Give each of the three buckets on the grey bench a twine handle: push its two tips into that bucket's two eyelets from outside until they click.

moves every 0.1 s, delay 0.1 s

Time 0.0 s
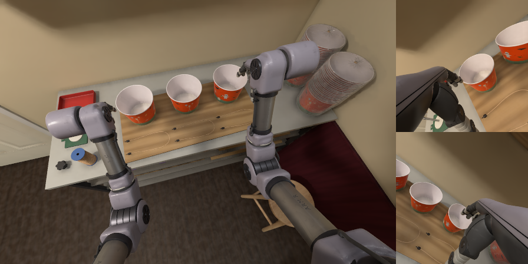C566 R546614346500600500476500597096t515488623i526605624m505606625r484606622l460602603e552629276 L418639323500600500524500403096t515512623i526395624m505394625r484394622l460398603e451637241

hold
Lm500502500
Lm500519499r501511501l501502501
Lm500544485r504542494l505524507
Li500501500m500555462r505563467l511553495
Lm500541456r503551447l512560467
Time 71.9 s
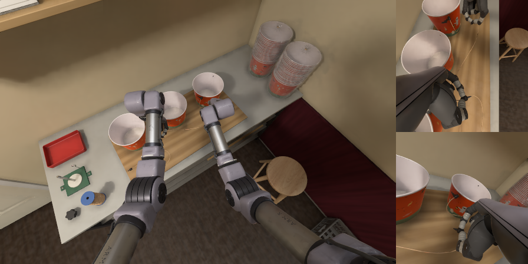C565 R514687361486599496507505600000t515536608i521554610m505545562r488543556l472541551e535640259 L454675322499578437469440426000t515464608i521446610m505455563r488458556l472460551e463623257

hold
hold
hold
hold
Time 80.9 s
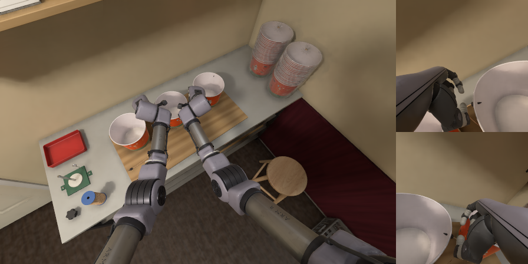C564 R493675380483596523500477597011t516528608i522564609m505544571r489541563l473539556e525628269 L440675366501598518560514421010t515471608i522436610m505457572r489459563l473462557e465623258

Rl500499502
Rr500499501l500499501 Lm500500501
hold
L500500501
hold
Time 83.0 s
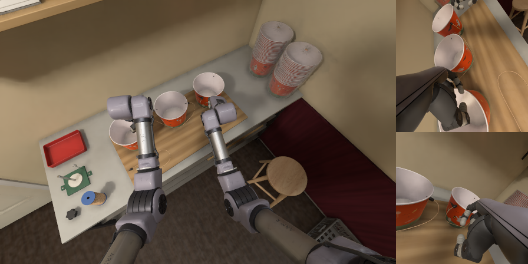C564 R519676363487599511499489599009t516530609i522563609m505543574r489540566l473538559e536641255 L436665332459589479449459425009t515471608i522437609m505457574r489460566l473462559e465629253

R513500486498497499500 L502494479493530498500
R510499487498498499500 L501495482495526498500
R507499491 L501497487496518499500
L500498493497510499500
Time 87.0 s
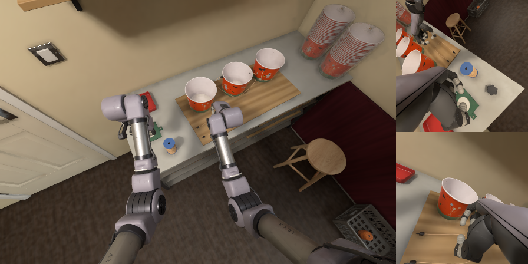C565 R523683357489599505492494599009t516530609i522563609m505543574r489540566l473538559e541647251 L441666326455589498413456478009t515471608i522437609m505457574r489460566l473462559e465632252

R487524503498493499500 L520507513500534495500
R487525502498493499500 L521506513499534493500
R487525502498493500500 L522505513499533492500
R486524502497493500500 L522504513499533492500
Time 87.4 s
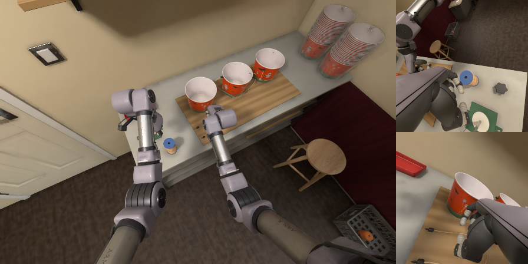C565 R518694358490600500482498598009t516530609i522563609m505543574r489540566l473538559e540645254 L450669332466593517410463522009t515471608i522437609m505457574r489460566l473462559e466627257

R487523501497494500500 L522503511500533493500
R488521500498495500500 L518501508502531494500
R491518499499495500500 L513500505503526495500
R494512498 L507501503503517497500
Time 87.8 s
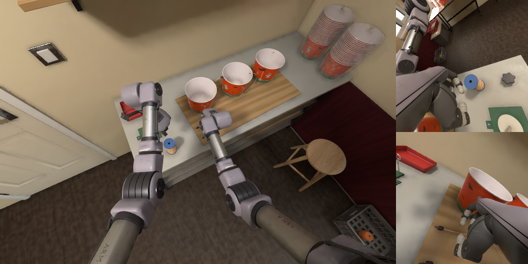C565 R513703358490599496474501597009t516530609i522563609m505543574r489540566l473538559e539643258 L459671336485595529425470560009t515471608i522437609m505457574r489460566l473462559e466620263

R497506500500498500500 L503500502502509499500
R498502500 L501500501
L500500500500501500500
L500500500
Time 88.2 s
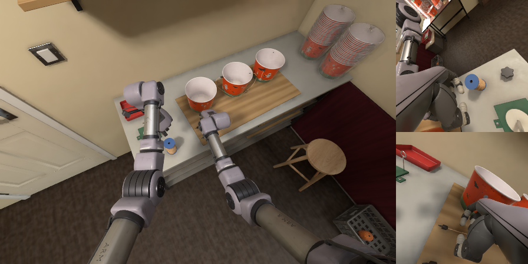C565 R512705358491599495471502596009t516530609i522563609m505543574r489540566l473538559e539642259 L460671337491594532433470568009t515471608i522437609m505457574r489460566l473462559e466618264

hold
hold
R497501500
R492503499
R485507499499500500500
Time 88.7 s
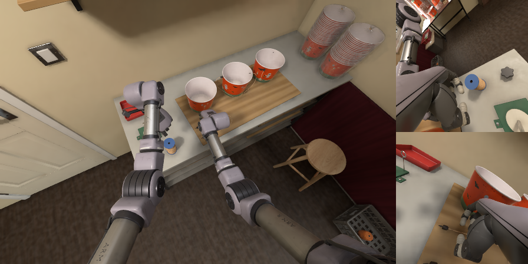C565 R511705358491599495471502596009t516530609i522563609m505543574r489540566l473538559e538642259 L460671337491594532433470568009t515471608i522437609m505457574r489460566l473462559e466618264

R481511498t500501500i500499500
R484514499t500504500i500495500
R491516499
R497514500t500504500i500495500
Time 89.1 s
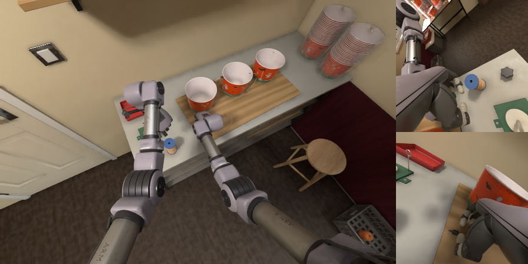C565 R504710357491599494471503596006t516532609i522560609m505543574r489540566l473538559e535639261 L460671337491594532433470568009t515471608i522437609m505457574r489460566l473462559e466618264

R499510500t500503500i500495500
R500505500i500495500
R500502500t500503500i500495500
Rt501503498i500497498
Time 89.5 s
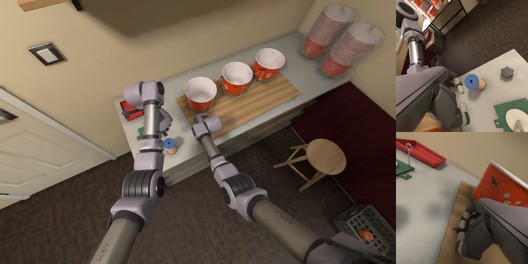C565 R504714357491599495471503596000t516535609i522555610m505543574r489540566l473538559e535638263 L460671337491594532433470568009t515471608i522437609m505457574r489460566l473462559e466618264

Rt502512493i499489492m500500498r500501498l500500498
Rt503521487i498482485m500500497r500500497
Rt504523486i499479483m500500497r500500497l500500497
Rt504524485i498477482m500500497r500500497
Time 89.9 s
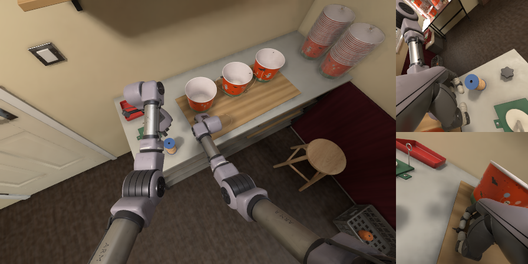C565 R504714357491599495471503596000t516535608i522555610m505543572r489540564l473538558e535638264 L460671337491594532433470568009t515471608i522437609m505457574r489460566l473462559e466618264

Rt503523487i498479484m500500497r500500497l500500498
Rt503521488i498480485m500500497r500500497l500500498
R500496500m500500497r500500497l500500498
R500490500t503517490i499483488m500500497r500501497l500501498
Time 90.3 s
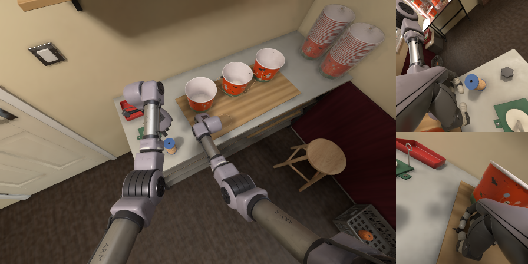C565 R504714357491599495471503596000t515536609i522555610m505543568r489540560l473538555e535638263 L460671337491594532433470568009t515471608i522437609m505457574r489460566l473462559e466618264

R499482500t503512494i499487492m500500497r500501497l500501498
R498476499499501502500t502511495i499488492m500500497l500501498 L500500500500500501500
R494469498496501506500r500501498l500501498 L499500499500500503500
R490461496493502511500i499488491m500501498 L498500499499501505500
